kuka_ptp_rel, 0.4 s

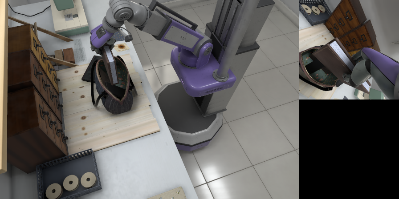R joints -18 132 85 -23 -107 -4, 530 81 349, -16 -33 -93, 98 4 -18, 28, tips 15 27 121, 21 71 123, 3 70 124, -13 68 120, -27 67 108. Torso joints 436. Camera 575 785 1016, -17 -52 -84, -95 32 0

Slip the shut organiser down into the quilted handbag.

PTP_REL {A1 1.04, A2 -1.72, A3 10.5, A4 1.34, A5 -2.77, A6 0.82}
GRIP(12.9)
